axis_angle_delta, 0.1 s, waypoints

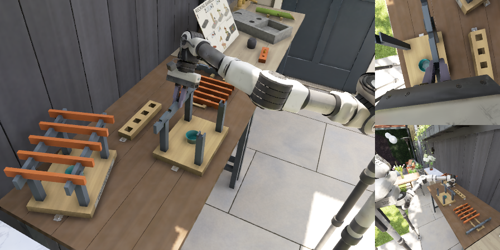R 813 211 173, -7 44 -90, 99 15 0, 12. Camera 304 932 828, 41 -64 -65, -82 -57 4

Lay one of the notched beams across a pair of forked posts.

position: 0.0 0.0 -0.5; rotation: -0.32 -0.28 -0.91 0.2; gripper: 0.6
